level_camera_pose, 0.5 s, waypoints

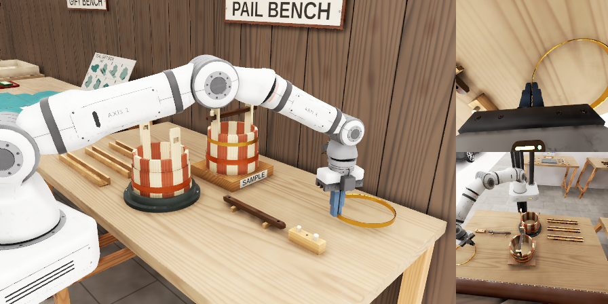R 291 508 939, 0 100 -1, 95 0 32, 2. Base. Camera 547, 0 35 94, 100 -1 0
R573627485500600499595500532002 B500500500

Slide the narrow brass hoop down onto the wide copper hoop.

R533598493501600500590500543000
